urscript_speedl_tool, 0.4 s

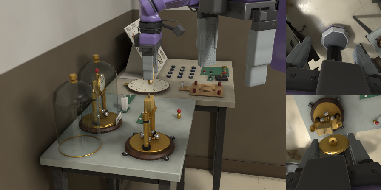R 18 302 942, -1 100 0, 23 0 97, 64. L 121 137 446, 0 100 0, -44 0 90, 94. Base. Camera 551, -1 37 93, 100 2 0

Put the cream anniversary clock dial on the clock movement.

speedl(in_tool([-0.015, -0.025, 0.109, 0.00, 0.00, 0.00]), a=5) # right
rq_move(109) # right
speedl(in_tool([0.000, 0.000, 0.000, 0.00, 0.00, 0.00]), a=5) # left
rq_move(0) # left
set_base([0.000, 0.000, 0.000])
